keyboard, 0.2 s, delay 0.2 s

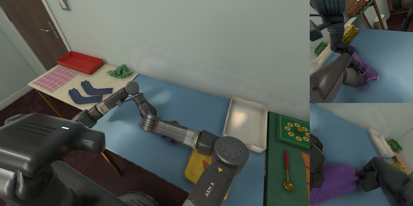R 51 702 403, 4 100 2, 92 -4 38, 6, tips 14 28 125, 21 48 125, 3 50 126, -12 48 122, -27 49 109. L -79 702 478, 2 100 -2, -68 3 73, 5, tips 17 -32 125, 23 -52 126, 4 -53 126, -13 -48 122, -27 -49 109. Base. Camera 725, -4 74 67, 100 5 0

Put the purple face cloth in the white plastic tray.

R> d1 r11 x6 middle 1 -1 0 L> d1 r10 x5
